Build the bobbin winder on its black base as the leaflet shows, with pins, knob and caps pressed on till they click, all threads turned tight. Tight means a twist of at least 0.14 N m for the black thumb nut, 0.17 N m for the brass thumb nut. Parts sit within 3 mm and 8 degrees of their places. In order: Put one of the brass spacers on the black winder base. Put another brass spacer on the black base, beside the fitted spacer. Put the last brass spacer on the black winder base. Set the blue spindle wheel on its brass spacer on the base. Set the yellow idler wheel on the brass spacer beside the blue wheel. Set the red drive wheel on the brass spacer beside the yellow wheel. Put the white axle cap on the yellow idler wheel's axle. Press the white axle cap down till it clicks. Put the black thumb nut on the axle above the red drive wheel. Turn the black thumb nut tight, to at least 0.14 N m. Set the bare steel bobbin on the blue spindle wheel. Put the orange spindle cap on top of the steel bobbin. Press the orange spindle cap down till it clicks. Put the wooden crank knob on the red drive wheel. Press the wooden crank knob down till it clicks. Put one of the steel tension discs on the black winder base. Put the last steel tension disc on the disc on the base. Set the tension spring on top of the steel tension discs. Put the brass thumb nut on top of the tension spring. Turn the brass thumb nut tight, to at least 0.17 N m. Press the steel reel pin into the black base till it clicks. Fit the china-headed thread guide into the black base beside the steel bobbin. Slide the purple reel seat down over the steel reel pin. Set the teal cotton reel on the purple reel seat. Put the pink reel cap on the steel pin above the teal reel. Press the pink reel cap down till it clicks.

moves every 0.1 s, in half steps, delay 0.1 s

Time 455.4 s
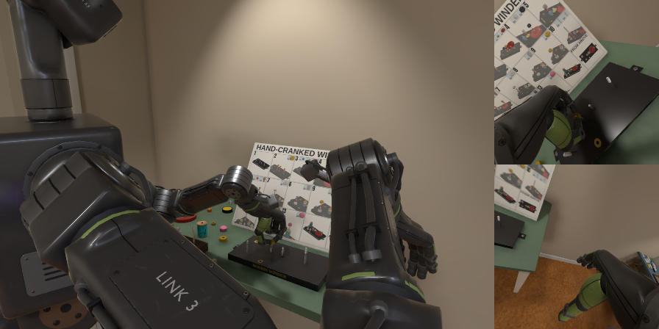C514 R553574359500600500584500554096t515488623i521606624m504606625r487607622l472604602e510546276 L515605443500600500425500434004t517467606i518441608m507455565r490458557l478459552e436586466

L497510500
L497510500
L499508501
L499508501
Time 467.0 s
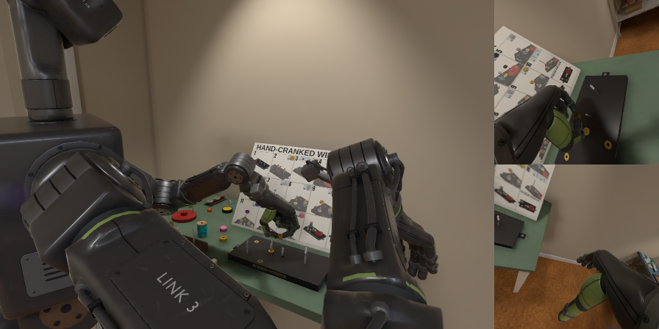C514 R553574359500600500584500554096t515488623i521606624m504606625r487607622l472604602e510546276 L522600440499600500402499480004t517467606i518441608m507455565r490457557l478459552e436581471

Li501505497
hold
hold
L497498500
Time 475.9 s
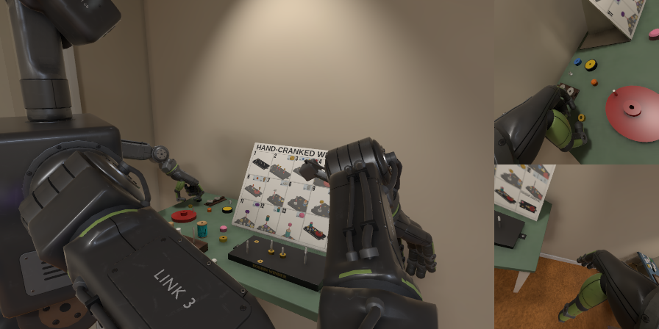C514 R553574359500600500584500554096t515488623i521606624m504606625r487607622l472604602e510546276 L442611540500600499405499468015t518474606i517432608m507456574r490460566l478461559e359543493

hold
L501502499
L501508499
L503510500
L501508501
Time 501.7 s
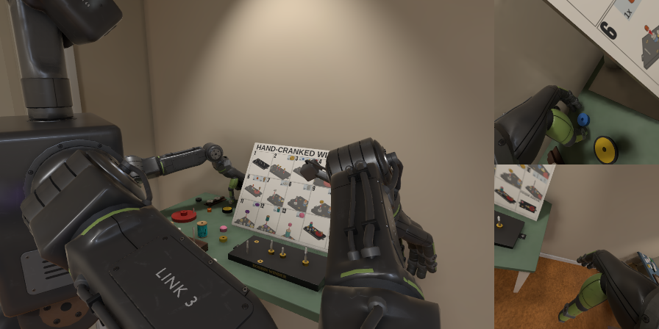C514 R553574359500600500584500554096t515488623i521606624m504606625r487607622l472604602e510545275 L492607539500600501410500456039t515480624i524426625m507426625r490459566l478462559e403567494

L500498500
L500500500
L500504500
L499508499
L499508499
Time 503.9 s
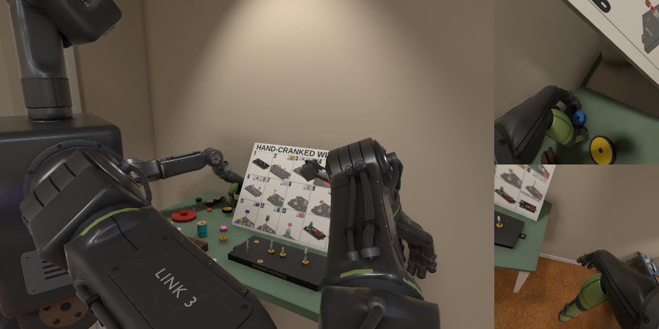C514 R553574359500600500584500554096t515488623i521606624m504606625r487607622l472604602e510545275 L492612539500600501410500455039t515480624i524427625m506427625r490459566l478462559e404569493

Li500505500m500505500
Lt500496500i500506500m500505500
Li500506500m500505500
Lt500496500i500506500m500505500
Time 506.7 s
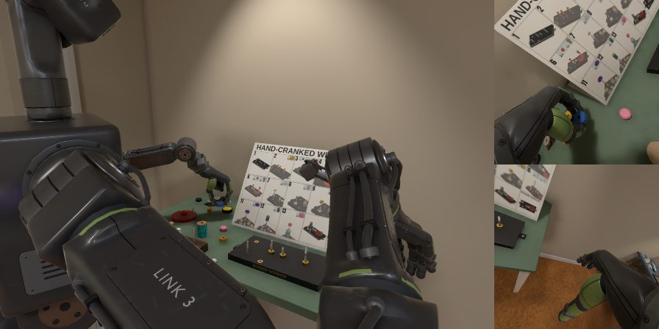C514 R553574359500600500584500554096t515488623i521606624m504606625r487607622l472604602e510545275 L475598506500600501411501455020t515472624i524436626m506437625r490457556l478459551e377563494

L558492408
L559492410499502501500
L559492410
L556492410
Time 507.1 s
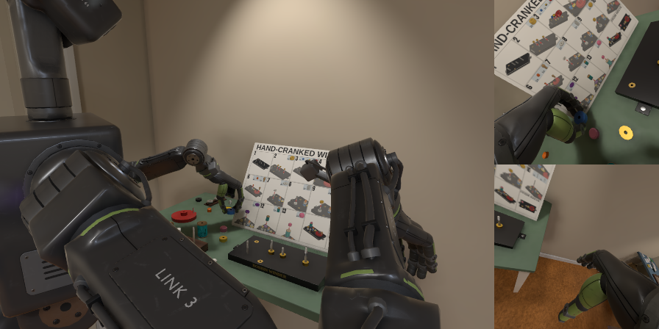C514 R553574359500600500584500554096t515488623i521606624m504606625r487607622l472604602e510545276 L487597486500600500410500456020t515472624i524436626m506437625r490457556l478459551e391571492

L556492410499500499500
L556490410e591520473
L558490411
L556492413
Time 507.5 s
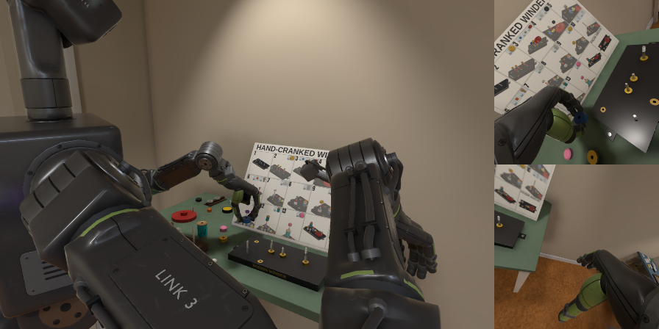C514 R553574359500600500584500554096t515488623i521606624m504606625r487607622l472604602e510546276 L500595466500600500410500456020t515472624i524436626m506437625r490457556l478459551e411578486

L556492413
L553492415
L544494429
L531494448
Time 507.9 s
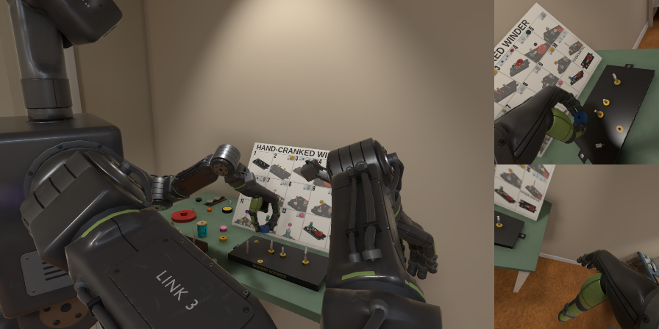C514 R553574359500600500584500554096t515488623i521606624m504606625r487607622l472604602e510546275 L512594448500600500410500456020t515472624i524436626m506437625r490457556l478459551e430580477

L514496474
hold
L497498503
hold
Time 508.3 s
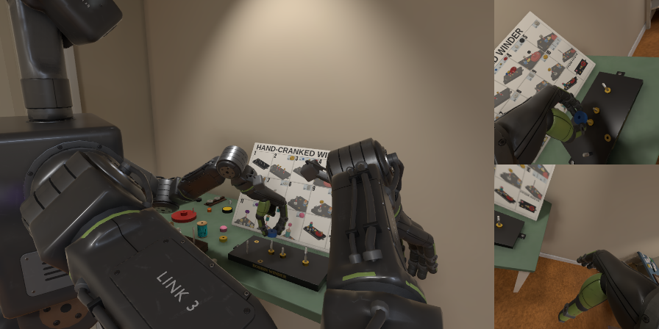C514 R553574359500600500584500554096t515488623i521606624m504606625r487607622l472604602e510546276 L515594443500600500410500456020t515472624i524436626m506437625r490457556l478459551e437580472

hold
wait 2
L496500501
hold
hold
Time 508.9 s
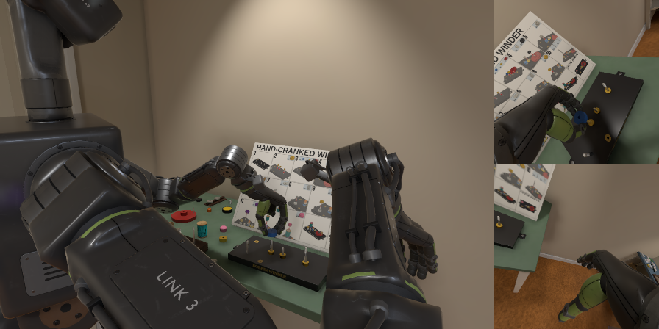C514 R553574359500600500584500554096t515488623i521606624m504606625r487607622l472604602e510546276 L515594443500600500410500456020t515472624i524436626m506437625r490457556l478459551e436580472

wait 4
L499500501
L499504501
L499508501
L497510503
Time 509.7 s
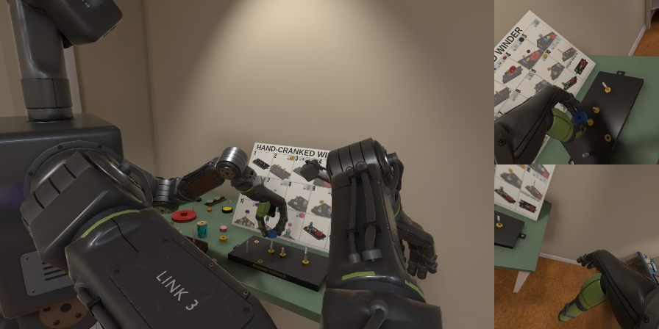C514 R553574359500600500584500554096t515488623i521606624m504606625r487607622l472604602e510546276 L515595443500600500410500456020t515472624i524436626m506437625r490457556l478459551e436580472

L497510503
L497508500
L497506500
L497506500
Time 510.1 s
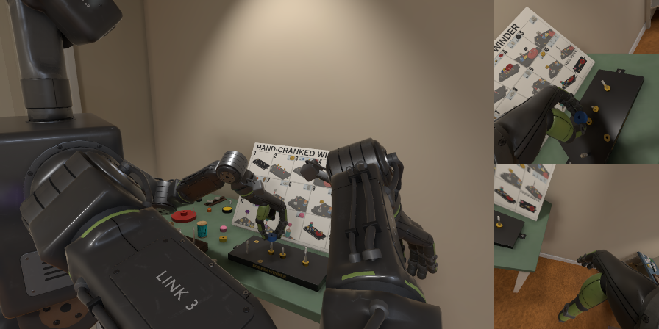C514 R553574359500600500584500554096t515488623i521606624m504606625r487607622l472604602e510546276 L515597443500600500410500456020t515472624i524436626m506437625r490457556l478459551e435581472

L497506500
L497508500
L499510501
L499510501
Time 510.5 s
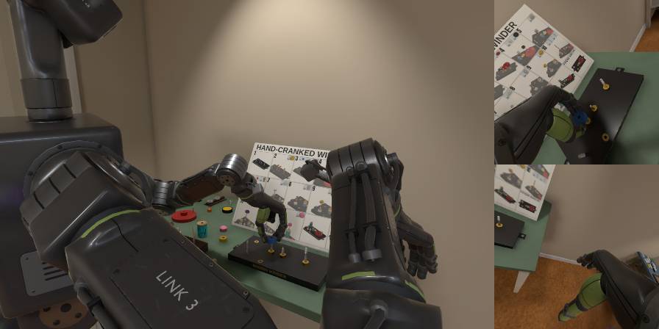C514 R553574359500600500584500554096t515488623i521606624m504606625r487607622l472604602e510546276 L515599443500600500410500456020t515472624i524436626m506437625r490457556l478459551e434582472

L497508500
L497508500
L497510500
L497510500
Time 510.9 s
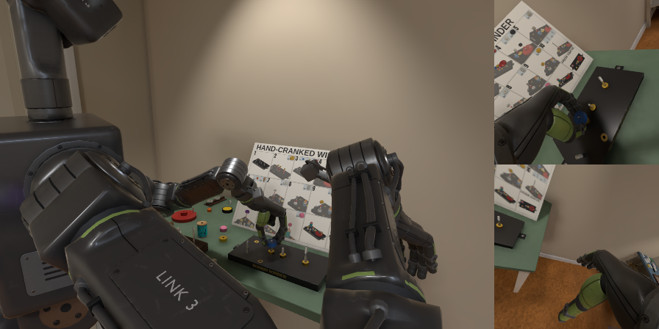C514 R553574359500600500584500554096t515488623i521606624m504606625r487607622l472604602e510546276 L515601443500600500410500456020t515472624i524436626m506437625r490457556l478459551e433583471

L497510500
L499510501
L499508501e497498503
L499508501
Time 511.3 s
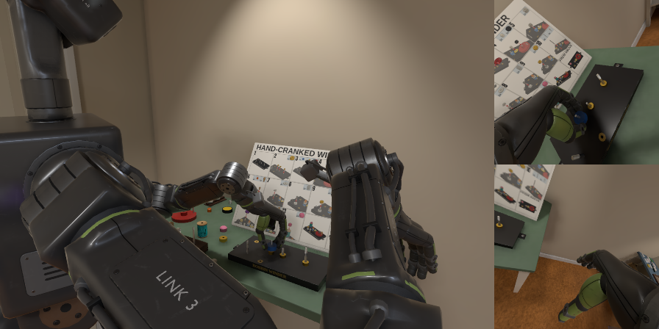C514 R553574359500600500584500554096t515488623i521606624m504606625r487607622l472604602e510546276 L515604443500600500410500456020t515472624i524436626m506437625r490457556l478459551e432584471

L499508501
L496510501t503487496
L496506501
L497498500
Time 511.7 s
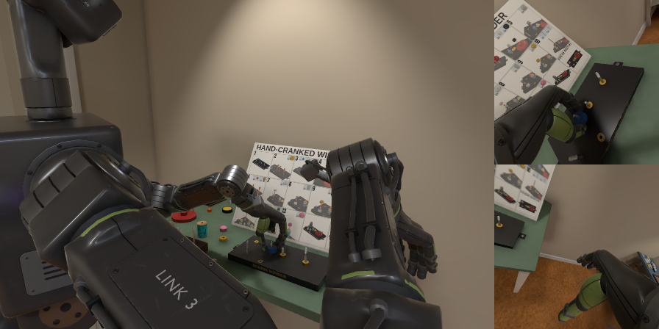C514 R553574359500600500584500554096t515488623i521606624m504606625r487607622l472604602e510545275 L515606443501600500410501456020t516472624i524436626m506438625r490457556l478459551e431584471

hold
hold
hold
Lt500486497
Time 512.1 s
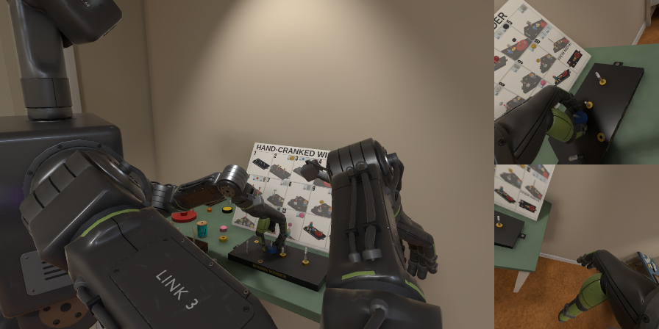C514 R553574359500600500584500554096t515488623i521606624m504606625r487607622l472604602e510545276 L515606443500600500410500456020t517473624i524436626m506438625r490457556l478459551e432584471

hold
Lt500491498i499506498m500504498
Lt501498500i500501500m500501500
Lt501501500i500498500m500498500
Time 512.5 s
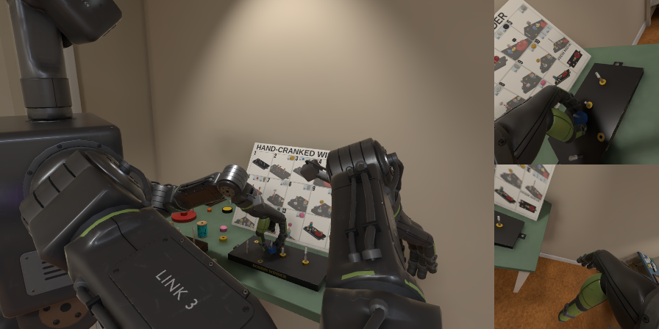C514 R553574359500600500584500554096t515488623i521606624m504606625r487607622l472604602e510545276 L515606443500600500410500456021t516473624i524436626m506438625r490457556l478459551e432584471

Lt501503500i500496500m500496500
Lt500506500i500492500m500492500r500500501l500500501
Lt499506500i500492500m500492500r500501504l500500503
Lt499502500i500496500l500501503
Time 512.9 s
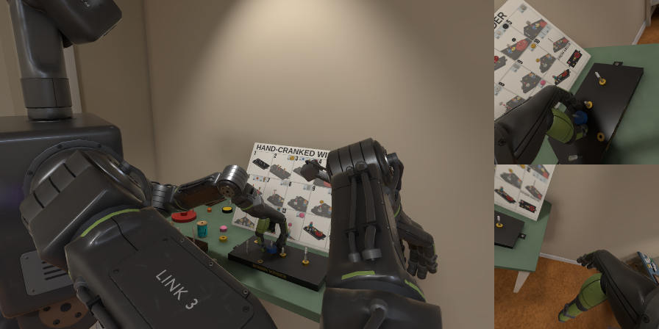C514 R553574359500600500584500554096t515488623i521606624m504606625r487607622l472604602e510545275 L515606443500600500410500456031t517477624i524430626m506432625r490457556l478459551e432584471

Lt499499500m500498500r500502506l501502505
L496492501r500500504
L497478503t499499500r500500504l500500502
L494464505t499508500i500493499m500492500r500500502l500500502
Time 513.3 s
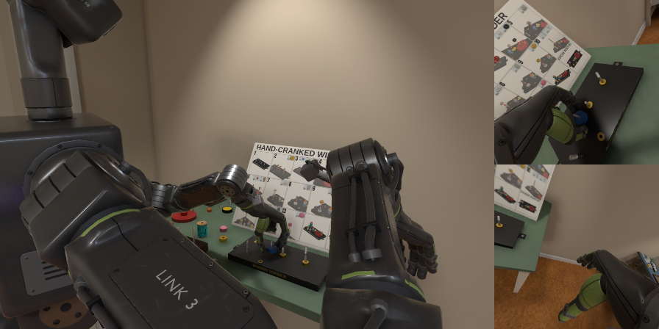C514 R553574359500600500584500554096t515488623i521606624m504606625r487607622l472604602e510545275 L515605443500600500410500456035t516478624i524428626m506428625r490459562l478461557e432584471

L482452519r500500502
L465452536i500494500r500500502
L446470559l501500501
L431490572r500501501l501500501
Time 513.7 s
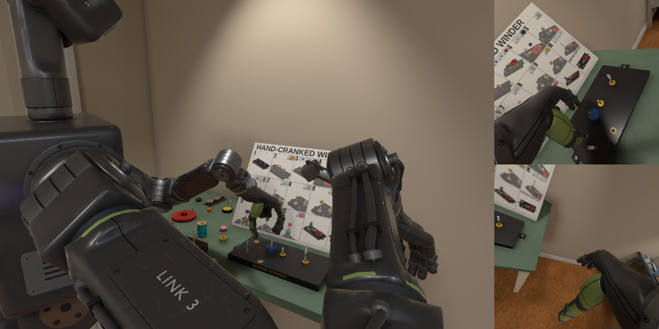C514 R553574359500600500584500554096t515488623i521606624m504606625r487607622l472604602e510545275 L510596448501600500410501456050t515485624i524421625m506421625r490459565l478460558e431581475

L425498578
L426498579
L427498578e401474542
L427500578
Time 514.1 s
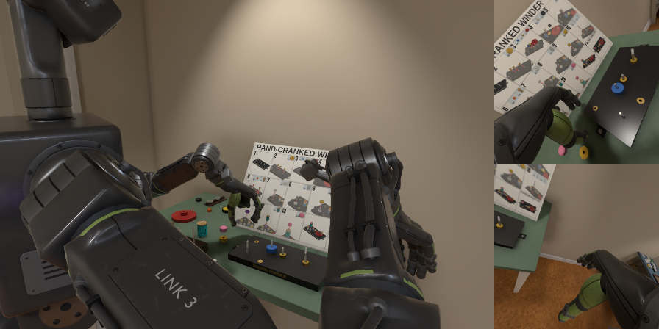C514 R553574359500600500584500554096t515488623i521606624m504606625r487607622l472604602e510545275 L495596466501600500410500456050t515486624i524421626m506420625r490460566l479461559e412580485

L427500578
L427498578
L426498579
L426498579
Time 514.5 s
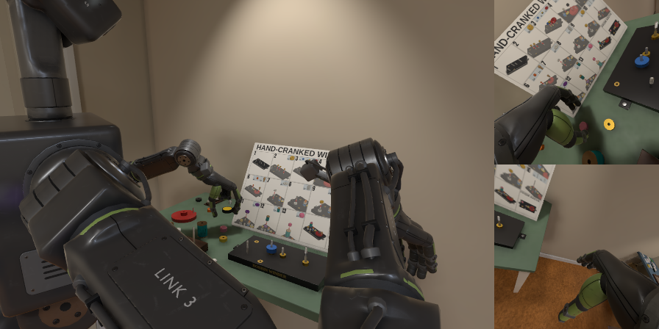C514 R553574359500600500584500554096t515488623i521606624m504606625r487607622l472604602e510545275 L479596483500600500410500456050t515486624i524421626m506420625r490460566l479461559e389571492

L427498578
L440498580
L474498588
L509498594
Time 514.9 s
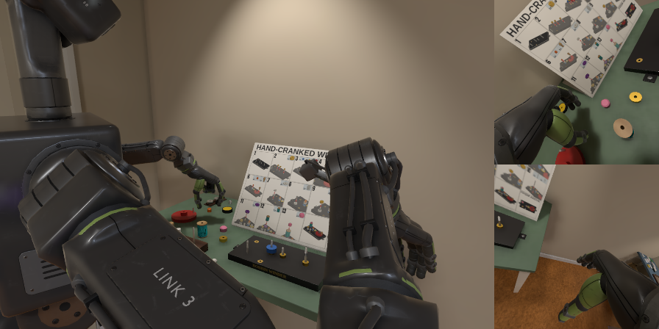C514 R553574359500600500584500554096t515488623i521606624m504606625r487607622l472604602e510545275 L466596500500600500410500456050t515486624i524421626m506420625r490460566l479461559e368556494

L540498593
L554504588
L558514583501500501500
L548528569
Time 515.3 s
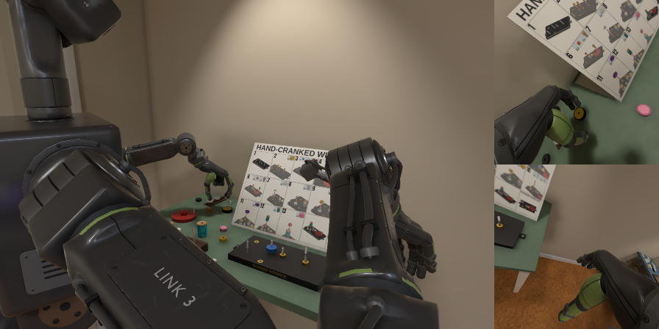C514 R553574359500600500584500554096t515488623i521606624m504606625r487607622l472604602e510545275 L475596520500600499410500456050t515486624i524421626m506420625r490460566l479461559e377560495

L529542541
L510546515
L499528501
hold
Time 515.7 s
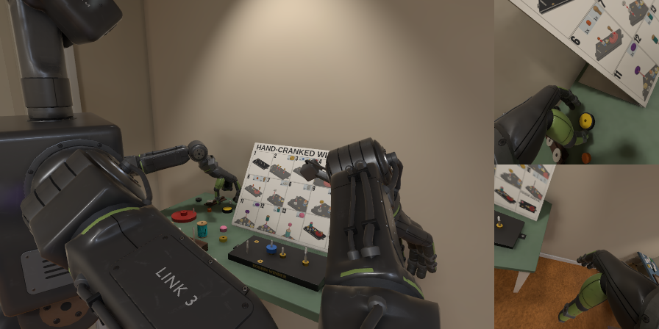C514 R553574359500600500584500554096t515488623i521606624m504606625r487607622l472604602e510545275 L480605528500600499410499456050t515486624i524421626m506420625r490460566l479461559e387566494

L499498499
hold
hold
hold
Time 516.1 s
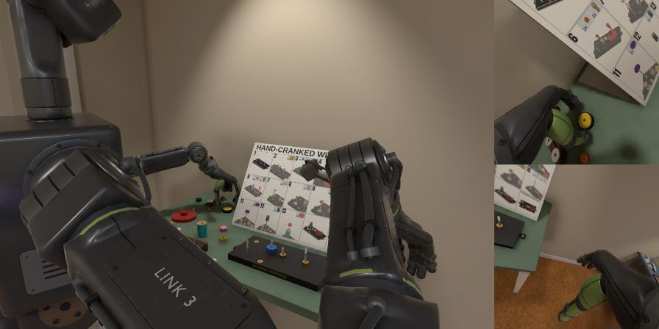C514 R553574359500600500584500554096t515488623i521606624m504606625r487607622l472604602e510545275 L480605528500600500410500456050t515486624i524421626m506420625r490460566l479461559e387566494

hold
L499498499
L500498497
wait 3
L497500500
L497504500
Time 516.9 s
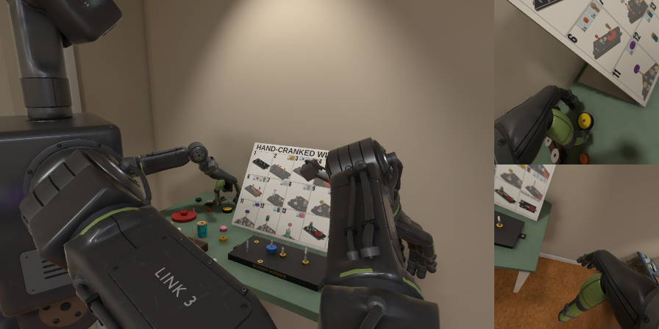C514 R553574359500600500584500554096t515488623i521606624m504606625r487607622l472604602e510545275 L480605528500600500410500456050t515486624i524421626m506420625r490460566l479461559e387567494

L497508500
L499510499
L499508499
L499508499
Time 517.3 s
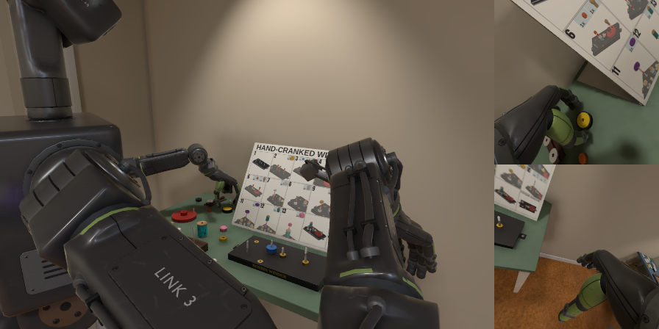C514 R553574359500600500584500554096t515488623i521606624m504606625r487607622l472604602e510545275 L480607528500600500410500456050t515486624i524421626m506420625r490460566l479461559e386567494

L499508499
L499508499
L499508499
L499508499
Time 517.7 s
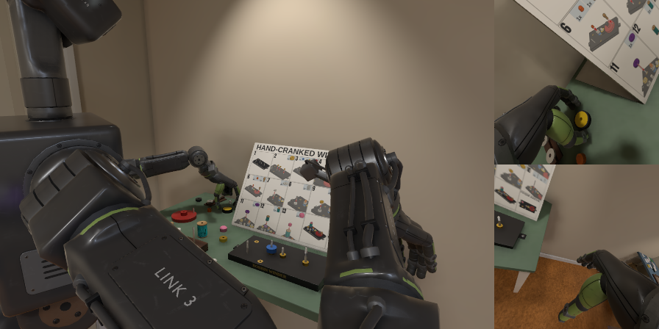C514 R553574359500600500584500554096t515488623i521606624m504606625r487607622l472604602e510545275 L480609528500600500410500456050t515486624i524421626m506420625r490460566l479461559e386568493

L497508500
L497508500
L500508500
L500508500
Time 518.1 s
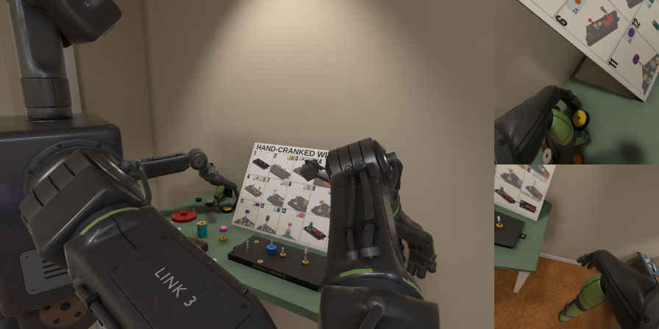C514 R553574359500600500584500554096t515488623i521606624m504606625r487607622l472604602e510545275 L480612528500600500410500456050t515486624i524421626m506420625r490460566l479461559e386569493

L499498499
hold
Li500499500
hold
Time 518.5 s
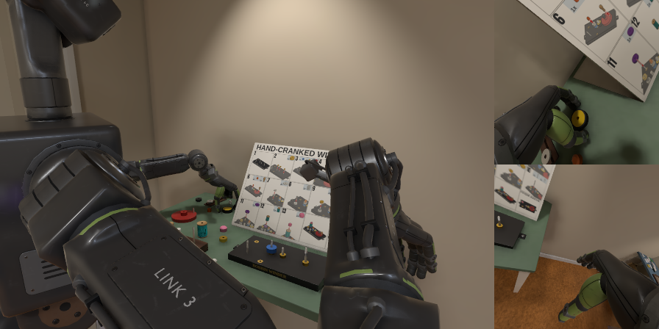C514 R553574359500600500584500554096t515488623i521606624m504606625r487607622l472604602e510545275 L480612528500600500410500456050t515486624i524421626m506420625r490460566l479461559e386569493

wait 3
L497498503
L496498504t500499500i499501499m500501500
L496498504t500495500i500505500m500505500
Li500505500
Lt500495500i500505500m500505500
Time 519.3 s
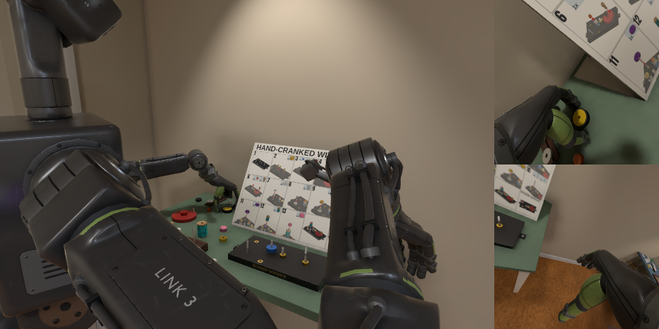C514 R553574359500600500584500554096t515488623i521606624m504606625r487607622l472604602e510545275 L480612529500600500410500456048t515485624i523422625m506422625r490460566l479461559e386569493

Lt500496500i500505500m500505500
Lt500496500i500505500m500505500
Lt500496500i500505500m500505500
L499500499t500501500i499500500m500505500
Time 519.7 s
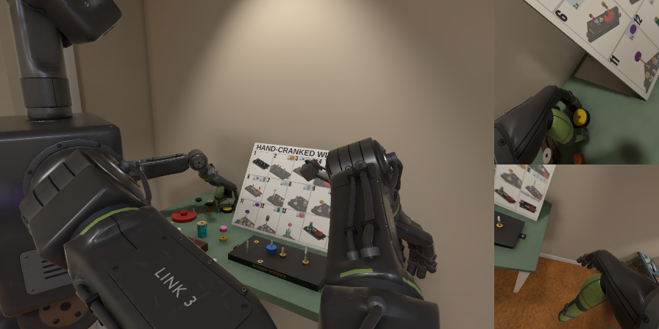C514 R553574359500600500584500554096t515488623i521606624m504606625r487607622l472604602e510545275 L480612529500600500410500456037t515480625i524428625m506428625r490460566l479461559e386569493

Lt500501500i500499500m500502500
Lt501493499i500503499
Lt501486498i500506499m500502499r500500497l500500498
Lt501483497i499508499m500505498
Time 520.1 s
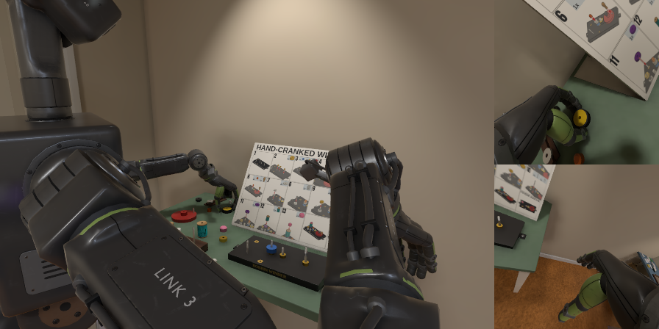C514 R553574359500600500584500554096t515488623i521606624m504606625r487607622l472604602e510545275 L480612529500600500410500456036t515480625i524429625m506431625r490460566l479461559e386569493

Lr500500497l501500497
Lt501485497i499509499m500507498r500500497
Li499509498l501499498
Lr500500497l500500498
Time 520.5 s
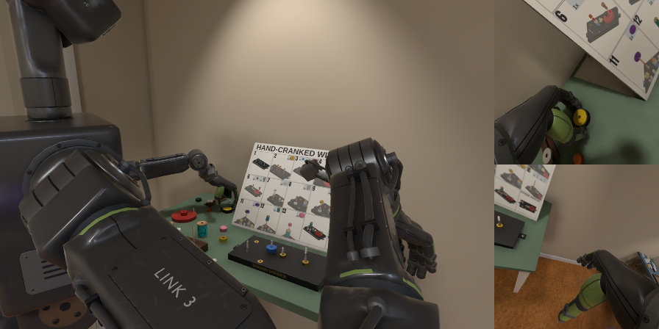C514 R553574359500600500584500554096t515488623i521606624m504606625r487607622l472604602e510545275 L480612528500600500410500456033t514478625i524430626m506431625r490460562l479460556e386569493

L499502499
L499498499r500499497l500500498
L499488499
L499474499
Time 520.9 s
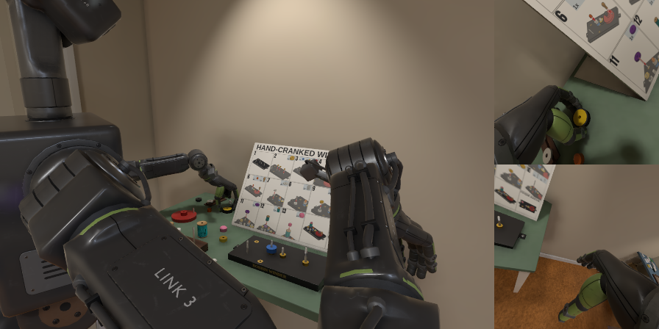C514 R553574359500600500584500554096t515488623i521606624m504606625r487607622l472604602e510545275 L480612528500600500410499456033t514478625i524430625m506432625r490460559l479460553e386569493

L499446501t502484496r500499498l500499498
L497418500
L486416481
L467438451r500499499l500499499
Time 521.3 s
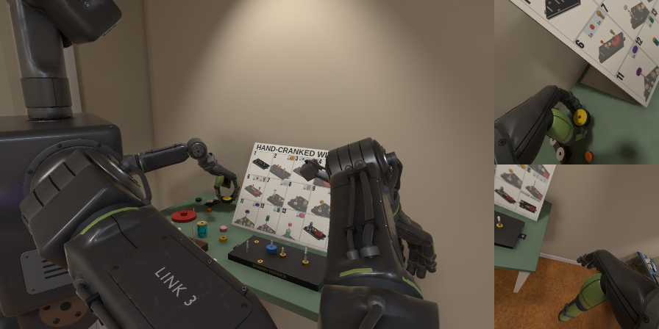C514 R553574359500600500584500554096t515488623i521606624m504606625r487607622l472604602e510545275 L479599528500600500410500456032t514478624i524430626m506431625r490458557l478459551e386565495

L459466424
L461484409
L489496400
L528500402
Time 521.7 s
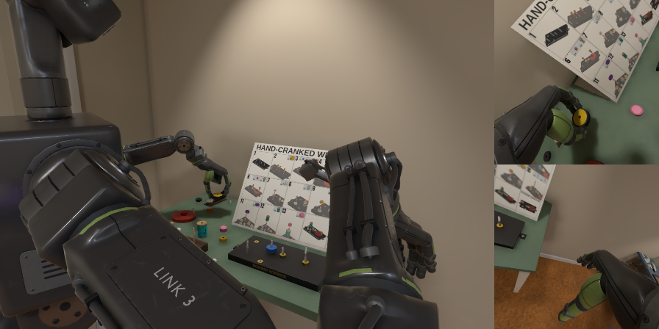C514 R553574359500600500584500554096t515488623i521606624m504606625r487607622l472604602e510545275 L472593512500600501410500456032t514478624i524430626m506431625r490458556l478458551e376560495

L556500407
L566498409
L565498410
L563498409
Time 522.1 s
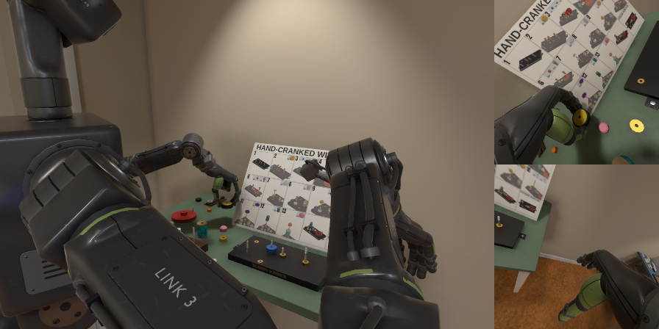C514 R553574359500600500584500554096t515488623i521606624m504606625r487607622l472604602e510545275 L484593492500600500410500456032t514478624i524430626m506431625r490458556l478458551e387568493

L562498410
L563498412
L563498412
L565498410
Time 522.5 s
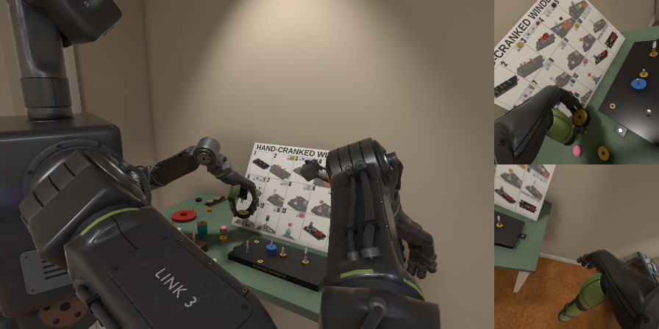C514 R553574359500600500584500554096t515488623i521606624m504606625r487607622l472604602e510545275 L498593472500600500410500456032t514478624i524430626m506431625r490458556l478458551e408576488

L563498412
L563498412
L562498410499500499500e585500451
L560496411
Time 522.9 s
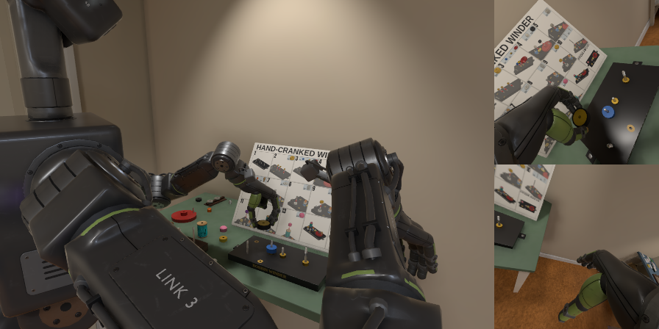C514 R553574359500600500584500554096t515488623i521606624m504606625r487607622l472604602e510545275 L512593453500600500410500456032t514478624i524430626m506431625r490458556l478458551e428579479

L551506428
L536520450
L517522474
L503512492t503485497r499499500
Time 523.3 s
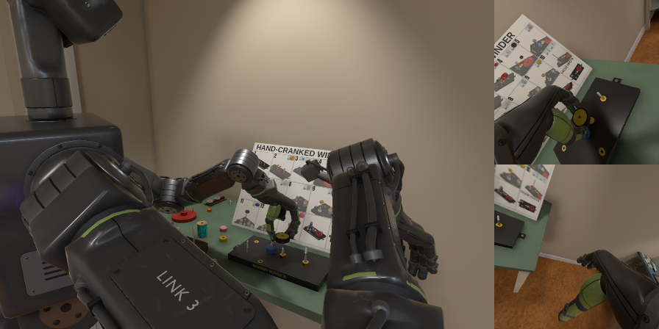C514 R553574359500600500584500554096t515488623i521606624m504606625r487607622l472604602e510545275 L522596438500600500410500456032t514478624i524430626m506431625r490458556l478458551e441579468

L497500500
hold
hold
hold
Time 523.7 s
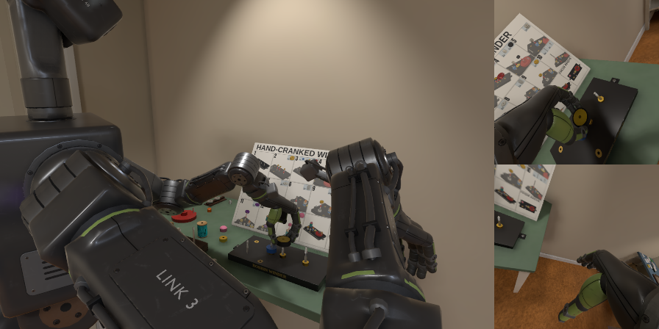C514 R553574359500600500584500554096t515488623i521606624m504606625r487607622l472604602e510545276 L522597438500600500410500456032t516478624i524430626m506432625r489457556l478458551e442580467

hold
L497498503
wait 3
Lt500485497
hold
